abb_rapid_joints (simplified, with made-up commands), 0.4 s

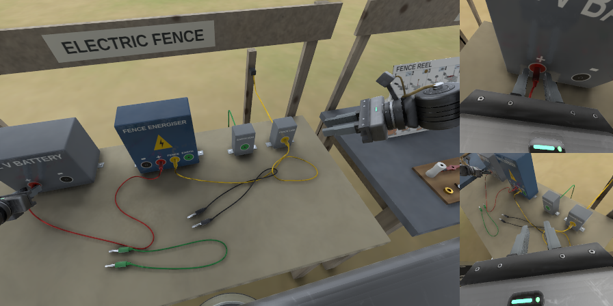R joints 26 94 -32 125 -30 15 -102, 458 -372 299, 51 64 -57, 79 -62 0, 30. L joints 55 65 -95 80 7 -14 -90, 637 537 58, 84 -1 -55, -1 -100 0, 30. Torso joints 840. Base. Camera 125 -19 681, 62 -16 -77, -25 -97 0
T_ROB_R: MoveAbsJ [26.0,93.5,-32.1,124.6,-30.0,15.0,-102.0], v10, fine, tool0;
T_ROB_R: g_MoveTo 30.5;
T_ROB_L: MoveAbsJ [54.6,64.8,-94.8,79.8,6.7,-14.4,-90.2], v10, fine, tool0;
T_ROB_L: g_MoveTo 30.4;
Set_torso [839.7];
Set_base [0.0,0.0,0.0];

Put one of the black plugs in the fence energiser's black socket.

T_ROB_R: MoveAbsJ [26.0,93.8,-32.3,124.7,-29.6,15.0,-101.9], v10, fine, tool0;
T_ROB_L: MoveAbsJ [55.9,70.8,-94.4,88.5,5.1,-15.6,-91.6], v100, fine, tool0;
